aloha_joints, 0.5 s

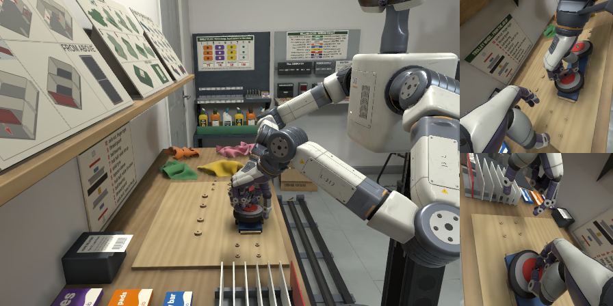R joints 59 21 -83 107 34 -68 50, 477 64 70, -1 0 -100, 79 61 0, 3, tips 18 33 106, 18 58 108, 6 45 63, -10 43 56, -22 42 51. L joints 21 46 -19 122 57 -79 0, 479 212 136, 0 0 -100, -77 64 0, 64, tips 15 -7 125, 24 -86 126, 6 -87 126, -10 -40 66, -21 -39 59. Torso joints 759. Base. Camera 550 966 522, -2 -96 -29, -100 3 -2
[0.363, 0.802, -0.339, 2.126, 0.989, -1.379, 0.002, 0.67, 0.015, -0.007, 0.125, 0.024, -0.086, 0.126, 0.006, -0.087, 0.126, -0.010, -0.040, 0.066, -0.021, -0.039, 0.059, 1.032, 0.365, -1.451, 1.867, 0.590, -1.194, 0.881, 0.03, 0.018, 0.033, 0.106, 0.018, 0.058, 0.108, 0.006, 0.045, 0.063, -0.010, 0.043, 0.056, -0.022, 0.042, 0.051, 0.759, 0.000, 0.000, 0.000]

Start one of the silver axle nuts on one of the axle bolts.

[0.363, 0.802, -0.339, 2.126, 0.990, -1.378, 0.001, 0.67, 0.015, -0.007, 0.125, 0.024, -0.086, 0.126, 0.006, -0.087, 0.126, -0.010, -0.040, 0.066, -0.021, -0.039, 0.059, 0.958, 0.260, -1.413, 1.869, 0.383, -1.513, 1.249, 0.07, 0.019, 0.031, 0.108, 0.018, 0.058, 0.107, 0.006, 0.045, 0.063, -0.010, 0.043, 0.056, -0.022, 0.042, 0.051, 0.759, 0.000, 0.000, 0.000]
